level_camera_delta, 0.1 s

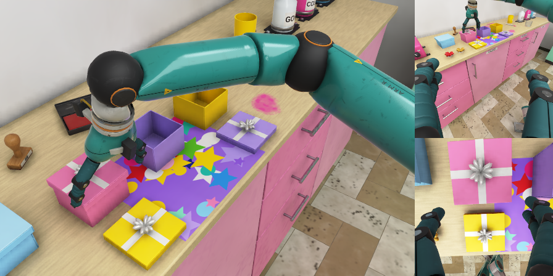R -177 476 459, -25 95 18, 58 0 81, 121, tips 0 -70 146, 12 69 147, -12 69 147. L 74 361 -113, -24 26 93, 97 7 23, 126, tips 0 75 145, 12 -74 147, -12 -74 147. Camera 584, 0 65 76, 100 0 0

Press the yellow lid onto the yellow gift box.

R531509477508500512500t500500500i500500500m500500500 L500500500
